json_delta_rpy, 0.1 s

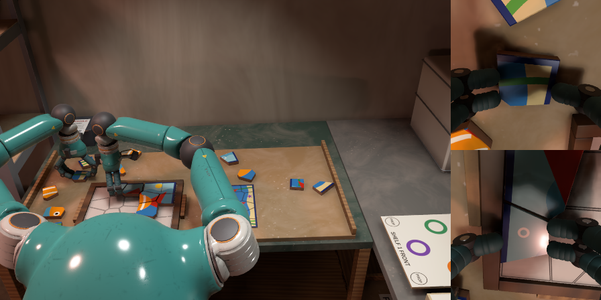R 508 166 42, 1 2 -100, -96 -27 -1, 38, tips 0 -29 130, 12 26 131, -12 26 131. L 585 319 26, 0 0 -100, -2 -100 0, 44, tips 0 31 130, 12 -30 131, -12 -30 131. Base. Camera -572 -308 900, 83 9 -55, 9 -100 -4

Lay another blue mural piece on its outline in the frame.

{"right": {"position": {"x": 0.0, "y": 0.0, "z": -0.6}, "grip": 0.18, "thumb": {"thumb_x": 0.0, "thumb_y": -4.4, "thumb_z": 2.2}, "index": {"index_x": 0.0, "index_y": 4.0, "index_z": 1.2}, "middle": {"middle_x": 0.0, "middle_y": 3.4, "middle_z": 1.2}}}
